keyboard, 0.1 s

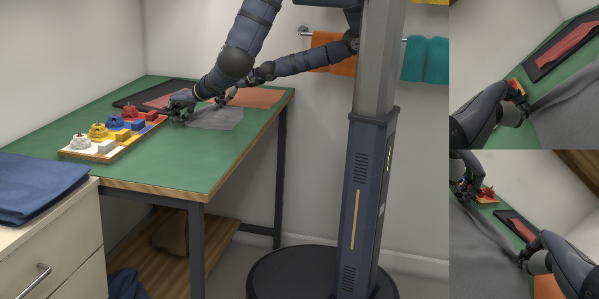R -18 575 1854, -42 90 12, -86 -43 25, 0, tips 13 37 126, 21 51 126, 4 50 126, -13 47 122, -28 49 109. L -147 573 1670, -25 95 16, 80 30 -52, 0, tips 15 -43 122, 21 -56 125, 4 -54 124, -13 -53 122, -28 -54 109. Base. Camera 596, 0 38 93, 100 0 0

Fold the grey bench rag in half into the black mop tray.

R> d2 s1 L> d1 s1
